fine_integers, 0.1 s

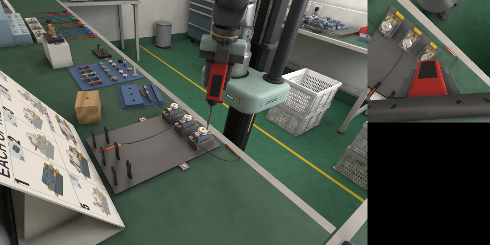R 350 228 218, 1 -1 -100, -72 69 -1, 42. Base. Camera 772 632 503, -50 -63 -60, -82 57 8
35014,22765,21834,-12332,28851,-116,4186,0,0,0

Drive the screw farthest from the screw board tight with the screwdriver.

34916,22738,21134,-12337,28842,-121,2030,1,1,0
